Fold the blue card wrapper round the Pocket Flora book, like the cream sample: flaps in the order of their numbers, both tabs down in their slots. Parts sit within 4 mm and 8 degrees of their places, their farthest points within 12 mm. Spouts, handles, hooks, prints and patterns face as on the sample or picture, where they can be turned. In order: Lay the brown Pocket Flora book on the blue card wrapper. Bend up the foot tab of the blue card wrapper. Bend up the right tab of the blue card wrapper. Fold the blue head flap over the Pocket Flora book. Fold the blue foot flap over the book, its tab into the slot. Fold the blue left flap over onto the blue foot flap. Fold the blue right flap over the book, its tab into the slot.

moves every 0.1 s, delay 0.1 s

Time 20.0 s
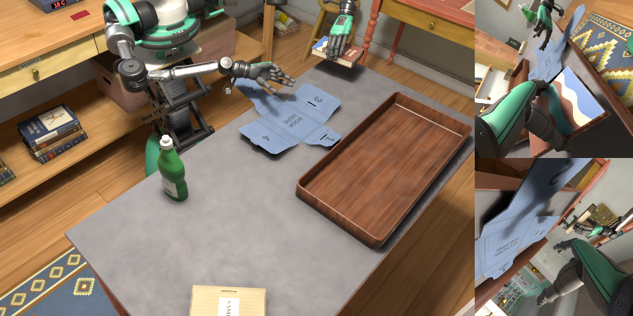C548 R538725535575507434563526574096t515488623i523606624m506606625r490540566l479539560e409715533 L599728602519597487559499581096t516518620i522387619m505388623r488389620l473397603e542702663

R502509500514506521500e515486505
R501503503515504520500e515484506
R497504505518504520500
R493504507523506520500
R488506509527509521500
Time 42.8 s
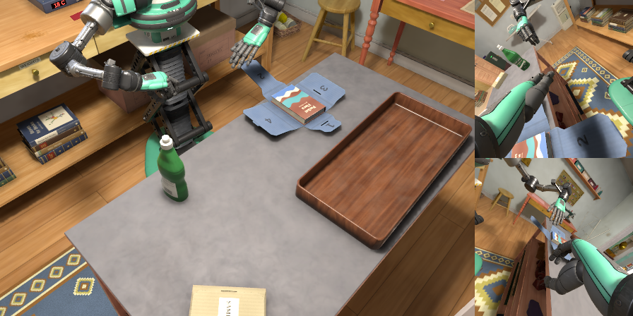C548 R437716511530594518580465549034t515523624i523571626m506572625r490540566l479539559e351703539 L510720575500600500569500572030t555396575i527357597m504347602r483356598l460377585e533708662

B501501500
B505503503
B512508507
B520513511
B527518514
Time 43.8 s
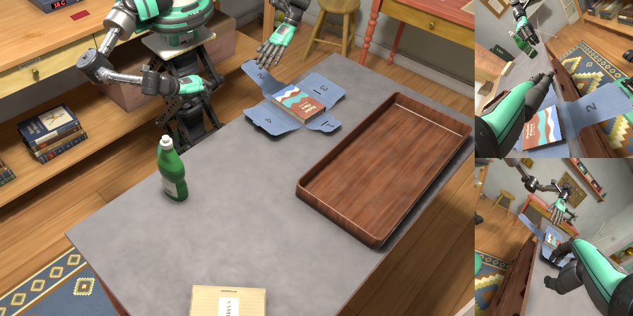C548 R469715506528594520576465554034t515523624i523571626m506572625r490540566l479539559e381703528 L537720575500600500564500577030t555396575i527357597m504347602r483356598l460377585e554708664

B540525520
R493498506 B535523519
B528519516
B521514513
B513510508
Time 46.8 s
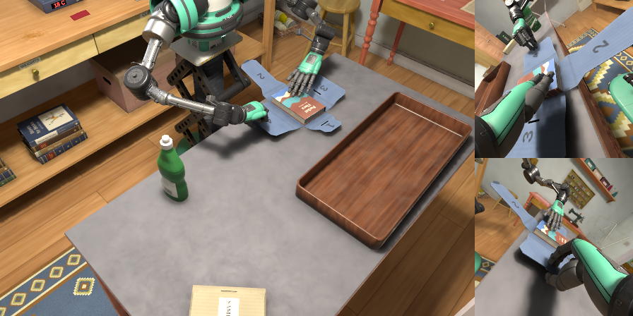C548 R515745510526594524572465560016t515530624i524560625m506563625r490540566l479539559e415711521 L564751575501600499556501583030t555396575i527357597m504346601r483356598l460377585e572719675

R501498501492500508500t500499500i500501500m500496500
R501497501491500510500i500501500m500498500
R502497501490500511500t501513496i499494498m500495498r500501499l500500499
R502497501490500512500t503527490i498487495m500490494r500500497l500500497
R502497501490500512500t504535484i497483493m499486492l501500497
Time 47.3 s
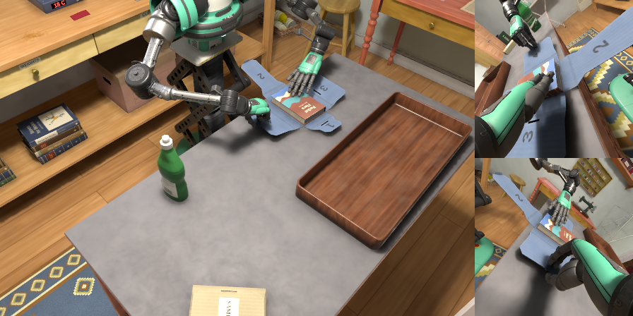C548 R515744510514598512575481563015t515530625i524559625m506560625r490540566l479539559e417708519 L564751575500600499556501583031t555396575i527357597m504346601r483356598l460377585e572719675

R503498502491500511500t504527487m499490495r500500498
R504500503493500508500t502516493i499494497m500497498l501500500
R504501504495500505500t500499500i500504501m501506502r500500502l500500502
R505502505t500488502i501512502m501512503
R506503506t500487502i501513502m500512503
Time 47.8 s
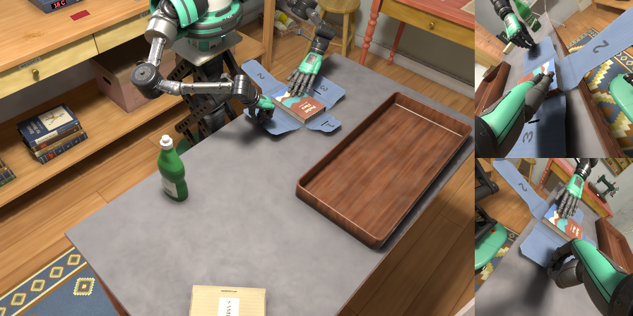C548 R515742510495600496576506564000t515540622i523553623m506554622r490540564l479539557e423706517 L564751575501600499556501583030t555396575i527357597m504346601r483356598l460377585e572719675

R506504506500500500500t500488502m500507502r500500501l500500502
R506503505t500492501
R506502505l500500501
R506501504
R505493504t500503499i500499500 Lm501502501
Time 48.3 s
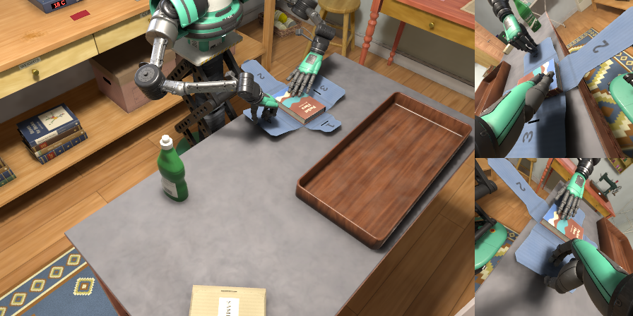C548 R518743513494600496576507564029t515522625i524566625m506566625r491540566l479539560e426707517 L564751575501600499556501583031t555396575i527357597m504346601r483356598l460377585e572719675

R505483504t500505499
R502471502t500506499 Lm501502502
R498464498t500504500 Lm500503503
R496469497
R496481497
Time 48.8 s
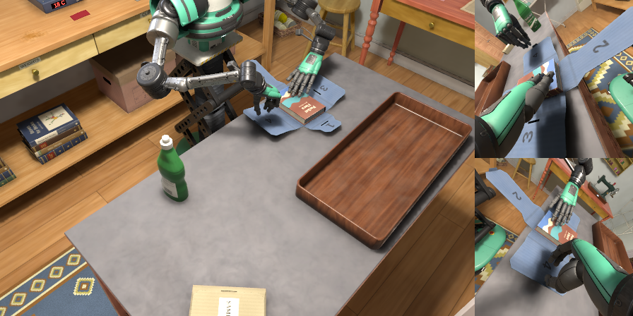C548 R520732514494600496576507564024t515526624i524565625m506566625r491540566l479539560e428705516 L564752575500600499556500583030t555396575i527357597m505346601r483356598l460377585e572719675

R498493499
R500498499 Lm501503503
hold
R500501500
Lm501502503
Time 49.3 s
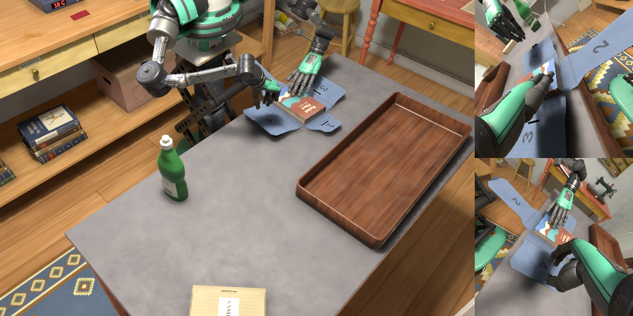C548 R519726514494600496576507564023t515528624i524565625m506566625r491540566l479539560e429703516 L564751574501600499556500583030t555396575i527357597m504347601r483356598l460377585e572719675

Lm501503505
R499501501 Lm501503504
R499501502 Lm501503504
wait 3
Rt507503500i501508501m500502501
Rt532517496i502527500m500512503r499500511l500500502
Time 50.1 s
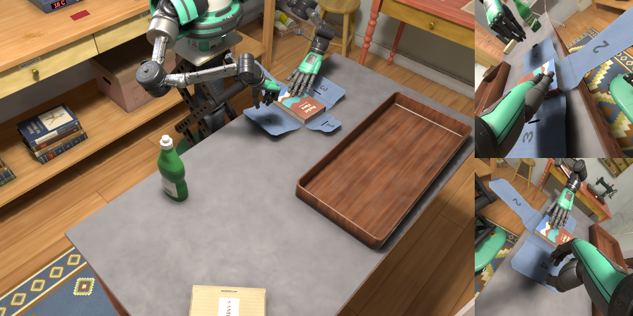C548 R519726514494600496576507564023t515528624i524565625m506566625r491540566l479539560e428703516 L564751575500600499556501583030t555396575i527357597m504346602r483356598l460377585e572719675

Rt548536482i502552491m500545502r497515540l499502521
Rt542552466i501560478m499573486r492561552l491529543
Rt514557457i501548473m498566477r493595526l482572531
Rt491544465i500524482r495588490l483576506
Rt488522482i500511489m499513489l489549486
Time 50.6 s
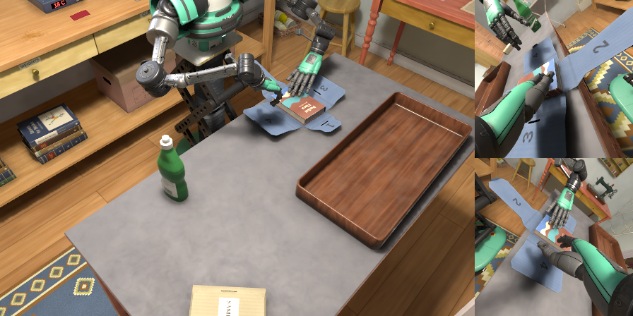C548 R519726514494600496576507564039t571580592i526632608m505637617r483596622l471569604e428703516 L564751575500600499556501583030t555396575i527357597m504346602r483356598l460377585e572719675

Rt491508495m500507492l498516489
Rt496502499m500505495r500505495l499508492
R504505495500502499500r500502498
R510509488499504497500t498501500
R519515479498507495500
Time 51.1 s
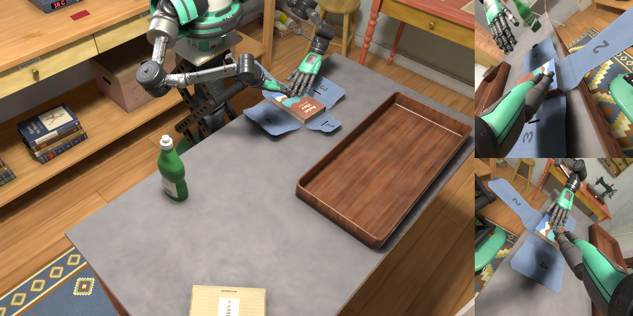C548 R519726514494600496576507564029t556603575i526643597m505653602r482645598l460620588e428703516 L564751575500600499556501583030t555396575i527357597m504346602r483356598l460377585e572719675

R527520472498510492500e509504501 Lm500504504
R531524468498512491500
R531525466497512490500t501500500
R531526469496512490500
R532527472496512490500
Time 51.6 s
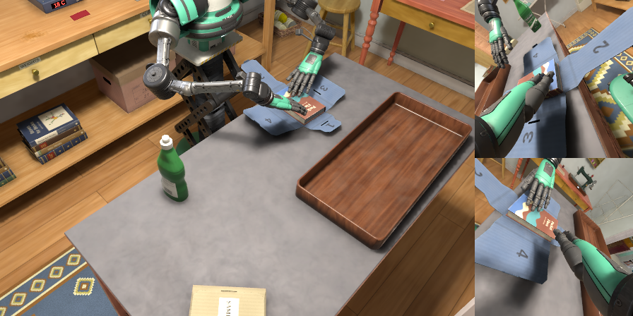C548 R531735501505600493586499551029t556604575i526643597m505653602r482645597l460622585e434707517 L564751574500600499556501583030t555396575i527357597m504347602r483356598l460377585e572719675

R531531480496511491500t499500500
R530536489495510491500t498501500
R525537497496508493500 Lm501503503
R519534501497505496500t500501500
R515526505t500500499
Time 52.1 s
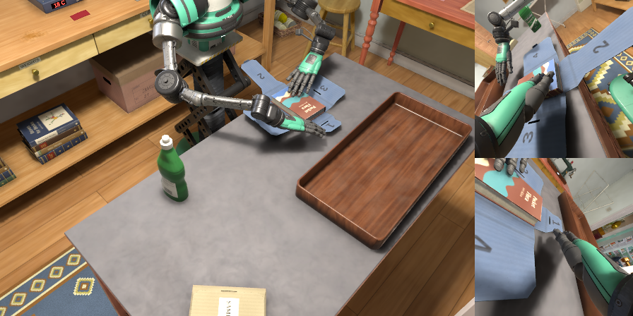C548 R548753490518597484594488532029t556604574i526643597m505653602r482645597l460622585e442715520 L564751574500600499556501583030t555396575i527357597m504347602r483356598l460377585e572719675

R513518508t501500500 Lm501503504
R512507509t499500500 Lm501504505
R510498509499499500500 Lm501503504
R507486508499497501500t499500500i500499501
R503477507499494503500t498501500i501499501
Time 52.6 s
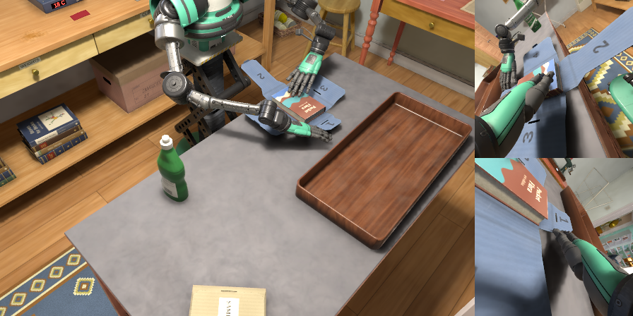C548 R555760493519596482594487531030t557603574i526643597m505653602r482645597l460622585e447718523 L564751574500600499556501583030t555396575i527357597m505347602r483356598l460377585e572719675

R498472506499493504500i501500501e504483492 Lm500503503
R495472507498493505500e501483491
R491474510498493505500t501499500i501502499e496486493
R488477513498492504500t501500500i501503497e494489494
R485480516497493503500i501502498
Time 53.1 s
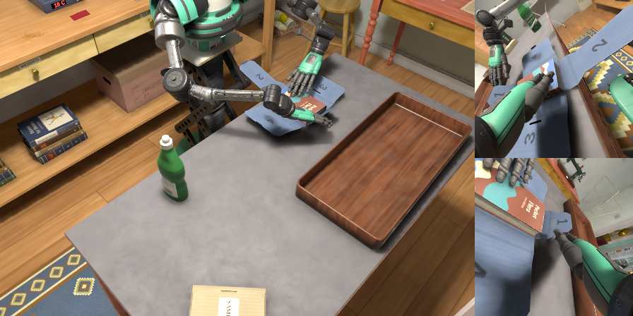C548 R554748497515597481591494541028t555604574i526641600m505653602r482645597l460622585e448711519 L564751575500600499556501583030t555396575i527357597m504347602r483356598l460377585e572720675

R483487519497494503500i501500500
R481494521497496501500i501502497
R481501521497498499500
R482510519496500499500i500503496
R485517517496500498500i501503495
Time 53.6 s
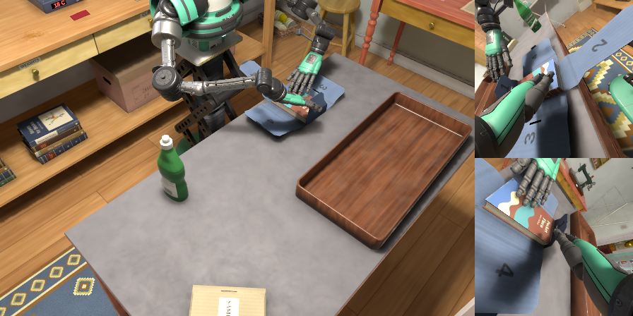C548 R546740506514596477586500550029t556604574i527642599m505653602r482645597l460622585e438710518 L564751575500600499556501583030t555396575i527357597m504347602r483356598l460377585e572719675

R489521513497500498500 L502499502
R494520507498500499500i502502496 L504494504m501502503
R498515503i502502495 L503490511501501499500
Ri502502495 L501487519500503500500m500500499
R501504500i501502495 L495490532500505500500m500498498
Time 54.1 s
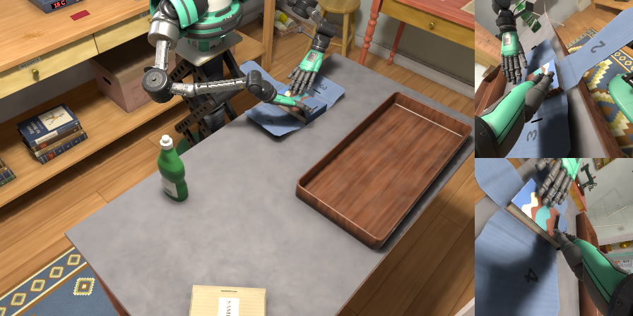C548 R540748512516594471587500550029t556604574i527643598m505653602r482645597l460622585e430712519 L565749577501600500556500583029t555396575i527357597m505349605r483356598l460377585e572718676

Ri501502495 L487497542500507500500
R500501501i501499499 L481502547501509500500m500499498
Ri501502494 L480504548501509500500
Ri501504492 L480504549501509500500e492468546
Ri501502494 L480504549501509501500m500501500
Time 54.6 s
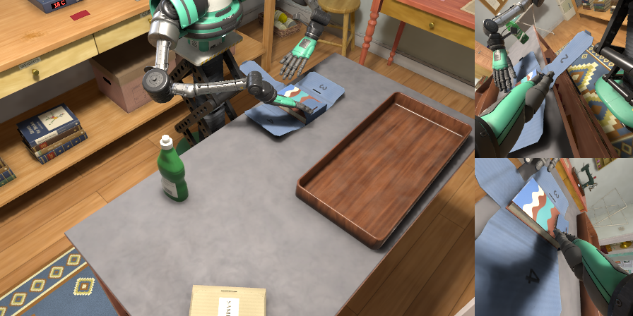C548 R540749512516594471587500550029t556604574i527644597m505653602r482645597l460622585e430713519 L559747598501600499567500575029t555396575i527357597m505349605r483355598l460377585e570711696

Ri501504492 L482503543500508501500m500501500
Ri501502496 L486503534500506500500m500496495
Ri501501498 L491502521501504500500
Ri500499501
Ri500499503
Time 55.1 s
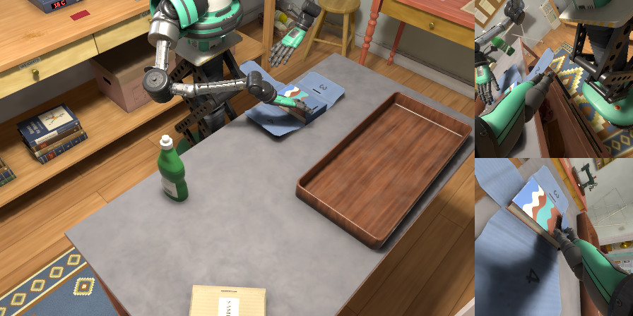C548 R540749512516594471587500550032t556604574i528648587m505653602r482645597l460622585e430713519 L551748617502600499575499566028t555396575i527357597m505350606r483356598l460377585e565692713

Ri500499504 L501502500m500501500
Ri500498504
Ri500498504 Lm500497496
Ri500498503
Ri500498504 L499502500
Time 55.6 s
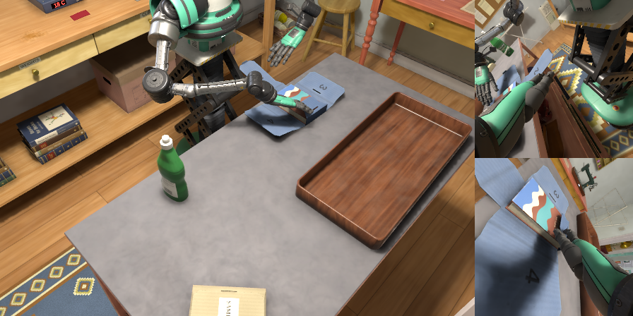C548 R540749512516594471587500550031t556604574i527647591m505653602r482645597l460622585e430713519 L550748618501600500576499565027t555396575i527357597m505352609r483356598l460377585e565692713

L496508499500501500500
L492515499500502500500
Ri500497504 L487520497500503501500
Ri500496505 L483521495
Ri499495506 L481515489499502500500
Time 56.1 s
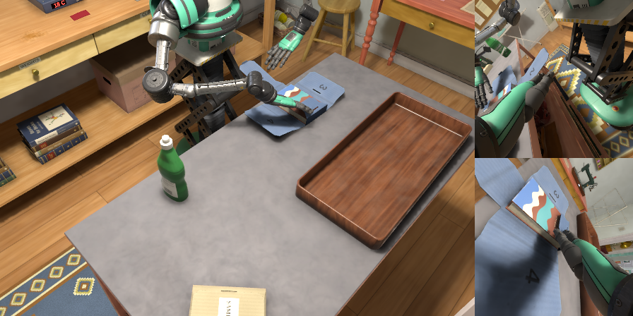C548 R540749512516594471587500550031t556604574i527646593m505653602r482645597l460622585e430713519 L547753617501600500577499563028t555396575i527357597m505350607r483356598l460377585e565695712

Ri499495506 L482504485
L487490485
L494478488500499500500
L502469489500498500500
Ri500499501 L507465488500497500500
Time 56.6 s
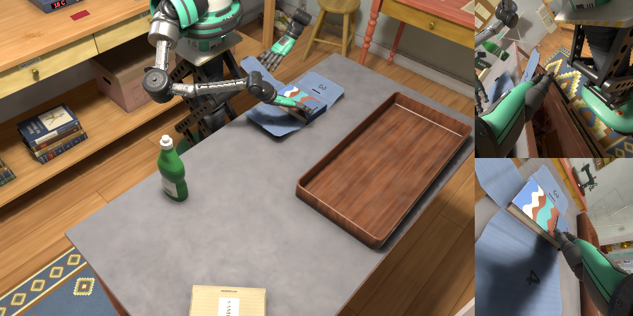C548 R540749512516594471587500550028t556604574i527642599m505653602r482645597l460622585e430713519 L540753611501600499578500562028t555396575i527357597m505350607r483356598l460377585e567705707

L512465484500494500500r500499499
Ri501500500 L515468480500492500500
Ri500501499 L518474476500490500500
L521480472499488499500
Ri500501499 L523490470497487497500r499499499
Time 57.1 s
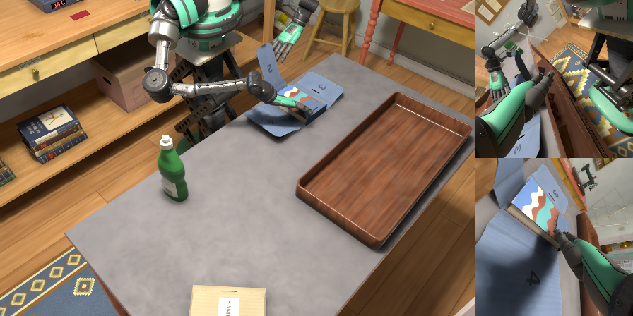C548 R540749512516594471587500550029t556604574i527642599m505653602r482645597l460622585e430713519 L546734602501600499570500571028t555396575i527357597m505350607r483355598l460377585e571707697

L523499469495488494500
Ri501501499 L522508470493490490500r499500500
L521515473491492487500
Ri501501499 L519520477490495485500
L516522482490497485500
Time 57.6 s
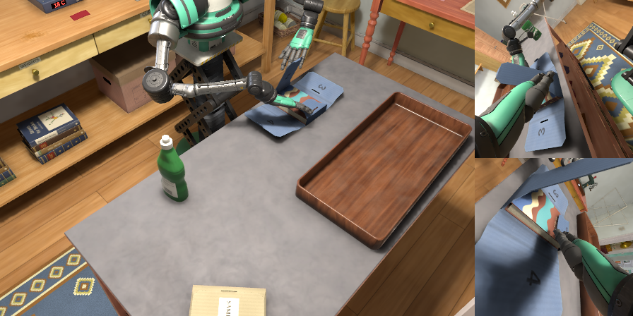C548 R540749512516594471587500550029t556604574i527643597m505653602r482645597l460622585e430713519 L558733587512599493556499583028t555396575i527357597m505350606r482355597l460377585e573712688

L512521488491499486500
Ri500499500 L508520492492499488500
L505516495494500491500m499497495
Ri500500499 L503511498496500494500m499496495
Lm499496494
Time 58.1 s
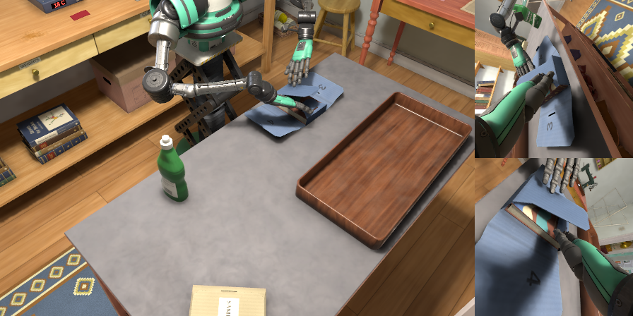C548 R540749512516594471587500550029t556604574i527643597m505653602r482645597l460622585e430713519 L565743579536591478552500585029t555396575i527357597m505350606r482355597l460377585e570715690

Ri501499501 L500503500m499497494
Ri501499501
Lm500501499
Ri500499501 Lm500498497
Lm500496495
